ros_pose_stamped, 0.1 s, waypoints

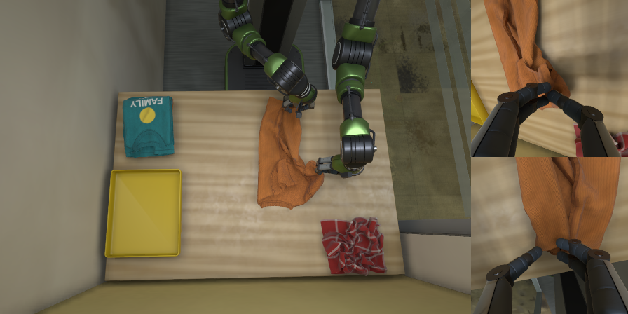R 439 35 60, 0 0 -100, -15 -99 0, 21, tips 0 -20 145, 12 18 147, -12 18 147. L 680 102 108, -3 -37 -93, 25 89 -37, 0, tips 0 5 142, 12 -7 144, -12 -7 144. Base. Camera 859 -205 1093, -22 1 -97, 1 100 1
right_pose: {position: {x: 0.4388, y: 0.0353, z: 0.0597}, orientation: {x: -0.997, y: 0.073, z: -0.001, w: 0.001}}
right_gripper: {position: 0.0210}
right_thumb: {thumb_x: 0.0000, thumb_y: -0.0199, thumb_z: 0.1453}
right_index: {index_x: 0.0115, index_y: 0.0184, index_z: 0.1466}
right_middle: {middle_x: -0.0115, middle_y: 0.0179, middle_z: 0.1469}
left_pose: {position: {x: 0.6805, y: 0.1023, z: 0.1082}, orientation: {x: 0.127, y: 0.973, z: -0.191, w: 0.009}}
left_gripper: {position: 0.0000}
left_thumb: {thumb_x: 0.0000, thumb_y: 0.0052, thumb_z: 0.1422}
left_index: {index_x: 0.0115, index_y: -0.0065, index_z: 0.1443}
left_middle: {middle_x: -0.0115, middle_y: -0.0069, middle_z: 0.1443}
base: {forward: 0.0000, left: 0.0000, turn_left: 0.000}

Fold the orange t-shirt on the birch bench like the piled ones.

right_pose: {position: {x: 0.4396, y: 0.0293, z: 0.0573}, orientation: {x: -0.998, y: 0.070, z: -0.001, w: 0.000}}
right_gripper: {position: 0.0199}
right_thumb: {thumb_x: 0.0000, thumb_y: -0.0194, thumb_z: 0.1454}
right_index: {index_x: 0.0115, index_y: 0.0186, index_z: 0.1467}
right_middle: {middle_x: -0.0115, middle_y: 0.0178, middle_z: 0.1469}
left_pose: {position: {x: 0.6805, y: 0.1016, z: 0.1087}, orientation: {x: 0.128, y: 0.974, z: -0.187, w: 0.009}}
left_thumb: {thumb_x: 0.0000, thumb_y: -0.0105, thumb_z: 0.1334}
left_index: {index_x: 0.0115, index_y: 0.0060, index_z: 0.1384}
left_middle: {middle_x: -0.0115, middle_y: 0.0056, middle_z: 0.1384}
base: {forward: 0.0001, left: -0.0006, turn_left: 0.000}
